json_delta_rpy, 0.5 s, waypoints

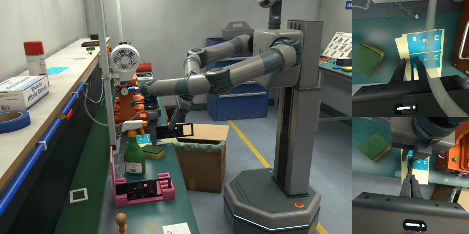R 642 225 78, 41 -18 -89, 0 -98 19, 5. L 733 228 13, -1 -1 -100, 8 -100 1, 34. Base. Camera 784 1659 632, -11 -94 -33, -99 13 -3

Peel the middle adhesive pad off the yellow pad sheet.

{"right": {"position": {"x": -9.6, "y": 9.7, "z": -3.9}, "rotation": {"roll": 2.6, "pitch": 0.1, "yaw": -0.8}, "grip": 0.00}, "left": {"position": {"x": -0.6, "y": -1.9, "z": -12.1}, "rotation": {"roll": -0.5, "pitch": 0.8, "yaw": -0.2}}, "base": {"forward": 0.1, "left": 0.0, "turn_left": 0.0}}
